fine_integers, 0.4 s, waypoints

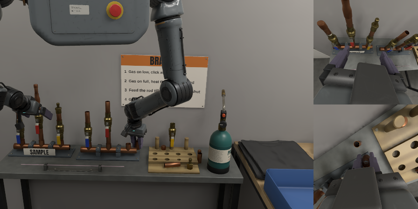R 350 -269 807, 20 -17 -97, -66 -75 0, 24. L 375 172 1006, 67 -42 -62, -53 -85 0, 94. Base. Camera -934 153 1472, 88 -36 -32, -37 -93 3
34972,-26907,80737,28321,-10639,3749,2435,37465,17161,100612,25255,-7260,12266,9400,0,0,0

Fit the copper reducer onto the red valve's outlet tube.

36248,-26214,96560,29143,-8726,3786,0,37499,17147,100624,25257,-7258,12268,9400,0,-2,-2
